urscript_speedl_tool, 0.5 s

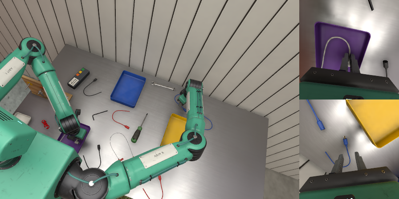R 353 1111 575, -2 100 2, -76 0 -66, 35. L -241 1145 346, 1 100 1, 95 0 -30, 7. Base. Camera 2016, 12 88 46, 99 -13 0

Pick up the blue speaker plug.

speedl(in_tool([0.018, -0.010, 0.049, -0.01, 0.05, 0.02]), a=5) # right
rq_move(221) # right
speedl(in_tool([0.014, 0.000, -0.080, -0.03, -0.02, 0.04]), a=5) # left
rq_move(205) # left
set_base([0.000, 0.000, 0.000])
